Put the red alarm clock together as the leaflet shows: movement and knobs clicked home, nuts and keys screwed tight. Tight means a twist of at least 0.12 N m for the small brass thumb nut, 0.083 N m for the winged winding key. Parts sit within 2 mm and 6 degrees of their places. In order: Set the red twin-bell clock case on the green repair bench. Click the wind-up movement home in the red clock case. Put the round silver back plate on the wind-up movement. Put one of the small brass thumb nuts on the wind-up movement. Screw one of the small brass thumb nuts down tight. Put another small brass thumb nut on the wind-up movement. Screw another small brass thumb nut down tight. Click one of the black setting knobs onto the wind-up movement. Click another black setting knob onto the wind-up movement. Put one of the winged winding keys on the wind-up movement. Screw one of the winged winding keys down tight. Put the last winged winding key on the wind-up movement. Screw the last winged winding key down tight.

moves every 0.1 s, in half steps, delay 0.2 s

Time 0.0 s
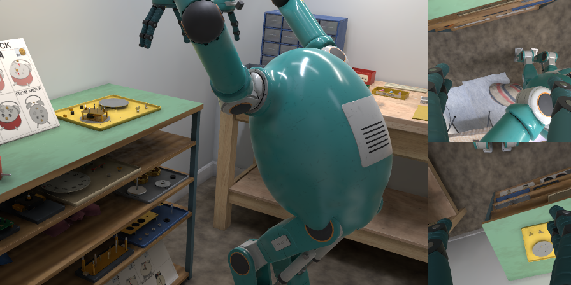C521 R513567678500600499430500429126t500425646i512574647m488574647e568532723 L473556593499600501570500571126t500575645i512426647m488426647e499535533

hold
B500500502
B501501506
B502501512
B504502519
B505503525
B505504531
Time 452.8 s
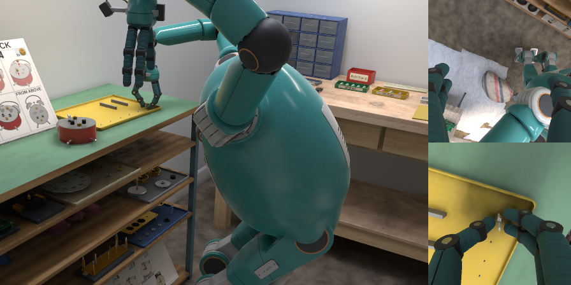C521 R449633691500600500598500479008t500487645i512512647m488512647e517565720 L469556498499600500511500599126t500575645i512426647m488426647e527535466

Rt500504500i500494500m500495500
Rt500504501i500495500m500495500
Rt500501500i500499500m500499500
Rt500503498i500497498m500497498
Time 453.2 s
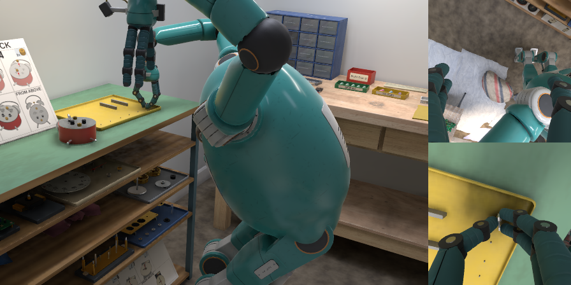C521 R449633691500600500598500479000t500490646i512507648m488507647e517565720 L469556498499600500511500599126t500575645i512426647m488426647e527535466

Rt500507496i500495497m500495497
Rt500508496i500493497m500494497
Ri500494497
Rm500494497
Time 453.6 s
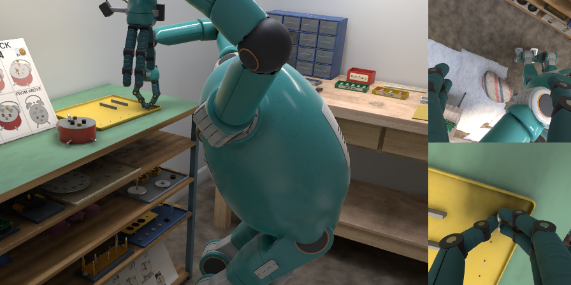C521 R449633691500600500598500479000t500491645i512506647m488506646e517565720 L469556498499600500511500599126t500575645i512426647m488426647e527535466

Rt500508497
hold
hold
R500478500500498500500
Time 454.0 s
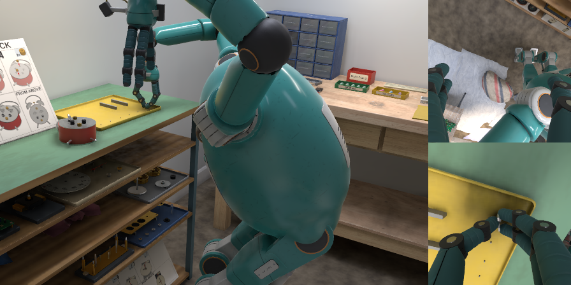C521 R449633691500600500598500479000t500491645i512506646m488506646e517565720 L469556498499600500511500599126t500575645i512426647m488426647e527535466

R500452500500494500500
R499426494500488500500
R494414483500480500500
R480428453500472500500
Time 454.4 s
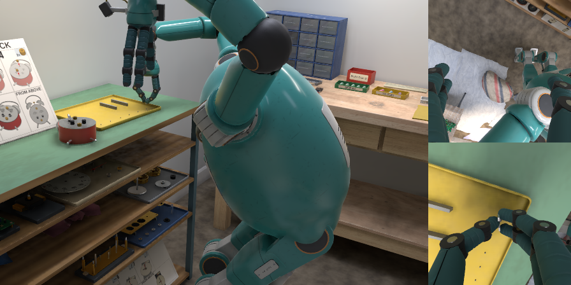C521 R449623690500600500599500483000t500492645i512506646m488506646e517564720 L469556498499600500511500599126t500575645i512426647m488426647e527535466

R464452423500468500500
R454478403500464498500e393526484
R451494397500462498500e389522473
R451500393500460500500
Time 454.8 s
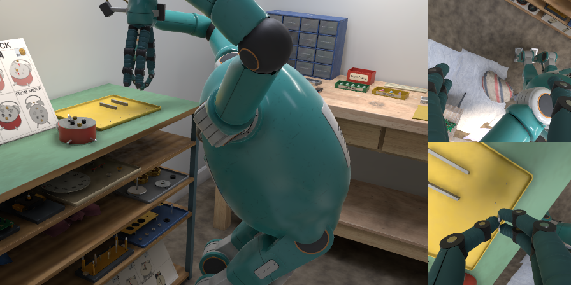C521 R441612673500600501599500510000t500492645i512506646m488506646e502567718 L469556498499600500511500599126t500575645i512426647m488426647e527535466

R451500393500458500500
R453500395500458500500
R453500393500458500500
R453502393500460500500e413510426
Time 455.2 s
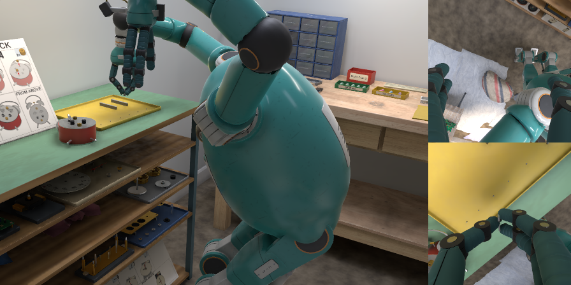C521 R432612653501600501593499537000t500492645i512506646m488506646e477573708 L469556498499600500511500599126t500575645i512426647m488426647e527535466

R451502395498462500500e421494423
R453500395498464502500e432484419 Le500500498
R455500397500466502500e436490415
R460502408500472502500e446498418
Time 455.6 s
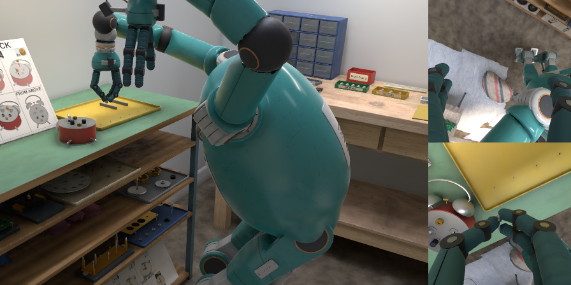C521 R421612630501600501578499562000t500492645i512506646m488506646e459572691 L469556498499600500511500599126t500575645i512426647m488426647e527534466

R464502421500478500500e459498428
R475508446500486502500
R486512468498490502500
R494510487
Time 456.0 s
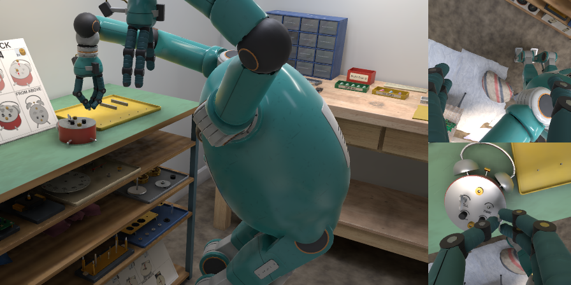C521 R414613613500600501567499574000t500492645i512506646m488506646e450572675 L469556498499600500511500599126t500575645i512426647m488426647e527535466

hold
R500500500
hold
R498500502
R491504509
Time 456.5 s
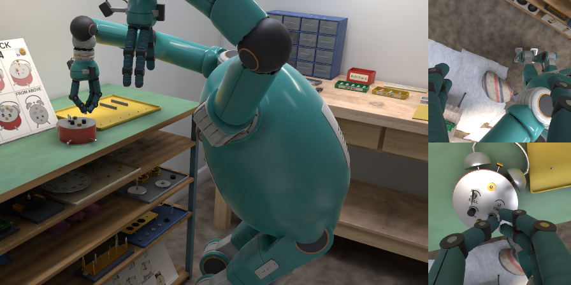C521 R413615611500600500565500576000t500492645i512506646m488506646e450573674 L469556498499600500511500599126t500575645i512426647m488426647e527535466

R484510514
R489514511500502500500
R496516503
R500514500
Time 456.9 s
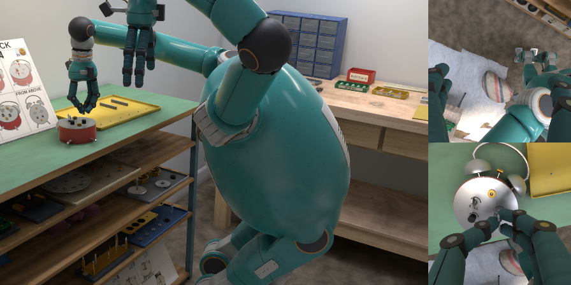C521 R411616613500600500566500575000t500492645i512506646m488506646e450574675 L469556498499600500511500599126t500575645i512426647m488426647e527535466

R500510500
R500508500
R500508500
R500506500
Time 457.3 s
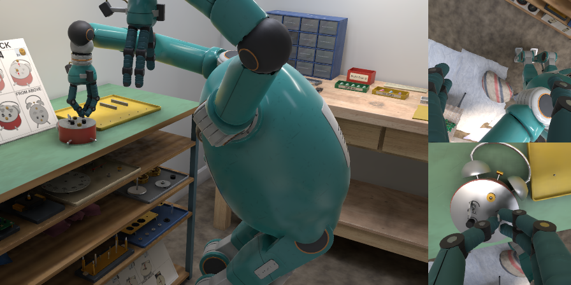C521 R411619613500600500566500575000t500492645i512506646m488506646e450575675 L469556498499600500511500599126t500575645i512426647m488426647e527535466

R500504500
hold
hold
hold
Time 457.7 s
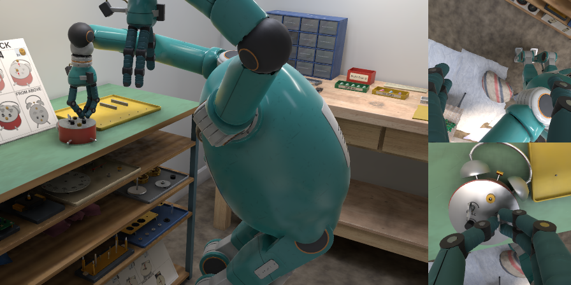C521 R411620614500600500566500575000t500492645i512506646m488507646e450576675 L469556498499600500511500599126t500575645i512426647m488426647e527535466

R500500498500546500500
R500500498500592500500e500490498
R500500498500610500500
R500500500500612500500
